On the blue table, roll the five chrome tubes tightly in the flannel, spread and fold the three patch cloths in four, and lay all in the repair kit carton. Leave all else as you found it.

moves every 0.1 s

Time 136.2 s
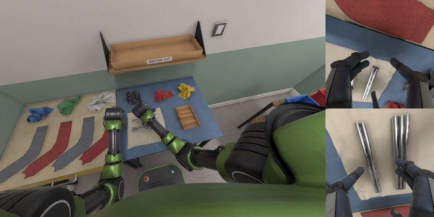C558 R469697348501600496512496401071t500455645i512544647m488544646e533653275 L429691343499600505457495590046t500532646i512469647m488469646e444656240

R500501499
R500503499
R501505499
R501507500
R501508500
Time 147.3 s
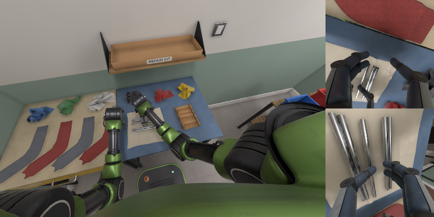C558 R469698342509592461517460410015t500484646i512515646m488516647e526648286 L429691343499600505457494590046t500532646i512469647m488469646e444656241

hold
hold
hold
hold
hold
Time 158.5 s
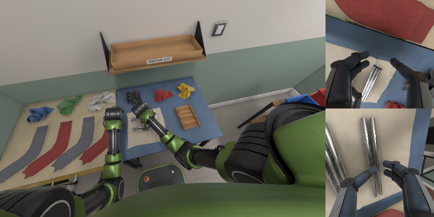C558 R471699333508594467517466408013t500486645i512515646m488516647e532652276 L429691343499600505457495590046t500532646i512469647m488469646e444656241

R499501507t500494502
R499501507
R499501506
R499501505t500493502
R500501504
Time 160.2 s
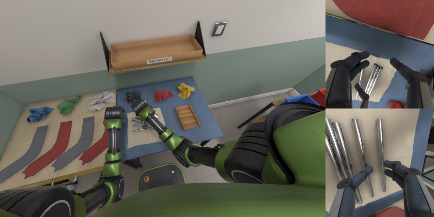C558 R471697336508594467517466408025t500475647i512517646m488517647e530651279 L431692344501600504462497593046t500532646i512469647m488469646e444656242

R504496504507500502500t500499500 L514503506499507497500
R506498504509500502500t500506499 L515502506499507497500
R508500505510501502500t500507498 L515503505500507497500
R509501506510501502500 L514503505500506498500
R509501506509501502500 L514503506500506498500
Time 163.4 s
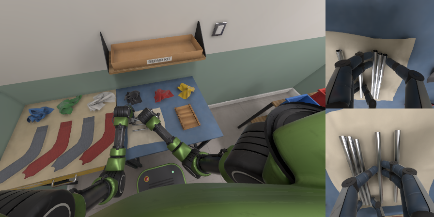C558 R476702342501600497517497401006t500488645i512512646m488511647e541655268 L446702350509600500483501599029t500523644i512476646m488477646e445655247

Lt500506502i500498501m500497501
hold
Lt500501500
hold
R503497499
R505495500
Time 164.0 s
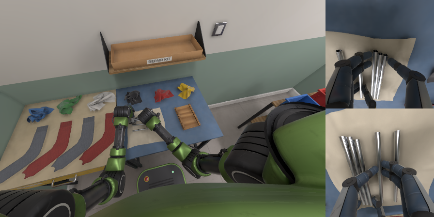C558 R476702342501600497517497401005t500489645i512511647m488510647e541655268 L446702350509600500483501599034t500527645i512475647m488475647e445655247

R510494501
R514494502
R517494503
R518495504
R519495505t500505498
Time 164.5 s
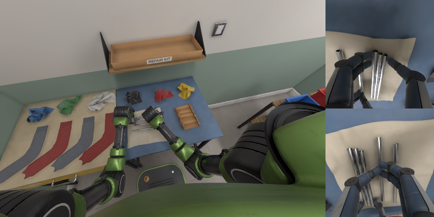C558 R483699344501600497517497401000t500496642i512505645m488505644e544656266 L446702350509600500483501599034t500526645i512475647m488475647e445655247

R518496506t500503499i500497499m500496499
R513495509i500497499
R506495512500499500500t500498503i500499502m500500502
R501494515500498500500m500500502
R498496516t500499502
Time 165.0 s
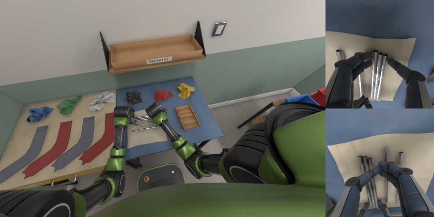C558 R487697349501600497518497402000t500494645i512505647m488505647e544656267 L446702350508600500483501599034t500526645i512475647m488475647e445655247

R497497516t500502499i500498499m500497499
R497497512501499500500t500507497i500494497m500493497
R499498506t500509495i500492496m500491496
Rt500503499i500497499m500496499
Rt500500501i500499500m500499500
Rt500500501
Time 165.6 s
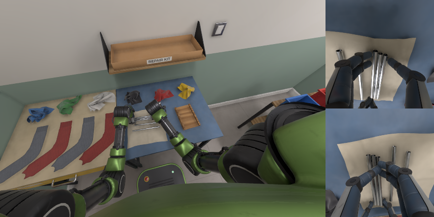C558 R486697353501600497519497402000t500495645i512504646m488503647e542655270 L446702350508600500483501599034t500526645i512475647m488475647e445655247

R499499497t500497500i500503500m500502499
R497499495t500491500i500509500m500509500
R495500491500501500500t500487500i500513500m500514500
R494500489t500488501
R493500487500502500500
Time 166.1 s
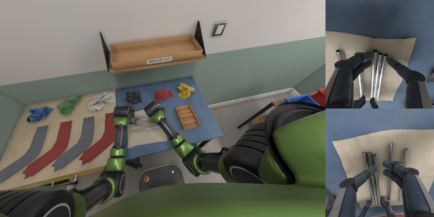C558 R484697351501600497518497402014t500484645i512515646m488514646e542655269 L446702350509600500483501599034t500526645i512475647m488475647e445655247

R492500486500502500500
R491500485500502500500i500502500
R491501485500502500500
R492502487500502500500
R493505489500502500500
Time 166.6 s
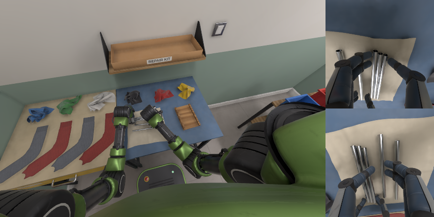C558 R480698344501600497515497401020t500481645i512518646m488518647e542656268 L446702350509600500483501599034t500526645i512475647m488475647e445655247

R495507492
R497509495
R498509497
R499508498
R500505499
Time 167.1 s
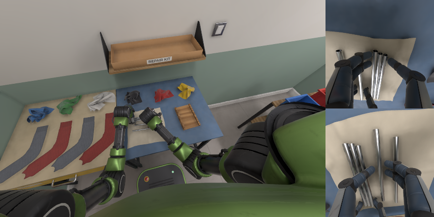C558 R479701343501600497514497401020t500481645i512518646m488518647e542656267 L446702350508600500483501599034t500526645i512475647m488475647e445655247

R501503499
hold
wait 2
Rt500505500i500496500m500495500
hold
Rt500505500i500496500m500495500
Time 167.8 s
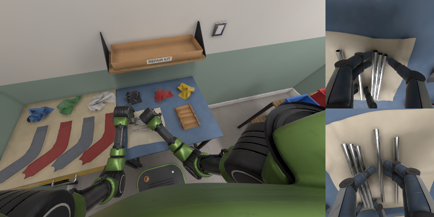C558 R479702343501600497514497401015t500484646i512516646m488515647e542656267 L446702350509600500483501599034t500526645i512475647m488475647e445655247

Rt500505500i500495500m500495500
Rt500505500m500495500
Rt500505500i500496500m500499500
Rt500502499i500499500m500498499
Rt500506497i500496498m500495498
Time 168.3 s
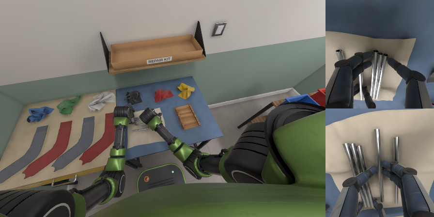C558 R479702343501600498514497401008t500487646i512513647m488512647e542656267 L446702350509600500483501599034t500526645i512475647m488475647e445655247

Rt500509496i500493497m500492497
Rt500511496i500492497m500491497
hold
Ri500493498
hold
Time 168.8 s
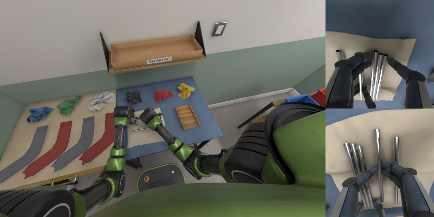C558 R479702343501600497514497401006t500488646i512511646m488511647e542656267 L446702350509600500483501599034t500526645i512475647m488475647e445655247

hold
R500499499
R501497499
R503496499
R507497498
R510498498t500505498i500496498m500495498
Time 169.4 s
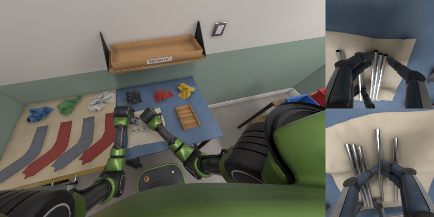C558 R480701343501600497514497401004t500490645i512511646m488510647e543656266 L446702350509600500483501599034t500526645i512475647m488475647e445655247

R512498499
R513498500
R513498502
R512498503t500502499i500498500
R511497504
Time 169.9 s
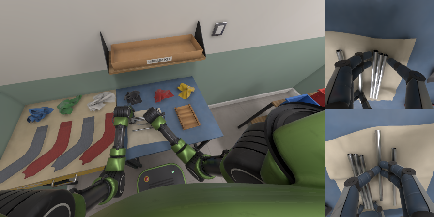C558 R485700343501600497514497401000t500493644i512508645m488507645e545656264 L446702350509600500483501599034t500526645i512475647m488475647e445655247

R508495505
R504493507t500501500
R501492508t500502500i500499500m500498500
R499492508t500499502i500499501m500500501
R499494507t500501502i500498501m500498501
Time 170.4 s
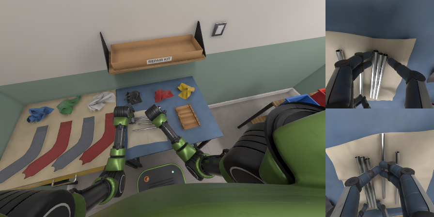C558 R487698346501600497514497401000t500494644i512507646m488506645e545656266 L446702350508600500483501599034t500526645i512475647m488475647e445655247

R499495505i500497501m500498501
Rt500501500i500499500m500499500
Rt500506497i500496498m500495498
Rt500508496i500494497m500493497
Rt500507497m500494498
Rt500502500i500498500m500498500
R499499498t500499500i500501500m500501500
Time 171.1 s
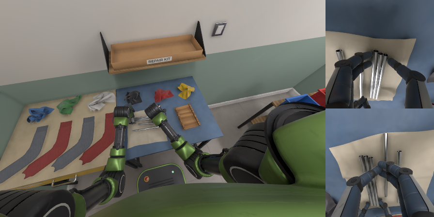C558 R487697348501600497514497401000t500496644i512504646m488504646e544656267 L446702350508600500483501599034t500526645i512475647m488475647e445655247

R497500497t500492501i500507501m500507501
R494500495500501500500t500487500i500512500m500512500
R492500493t500487500i500512500m500512500
R491500492500502500500t500492500i500508500
R490502491500502500500
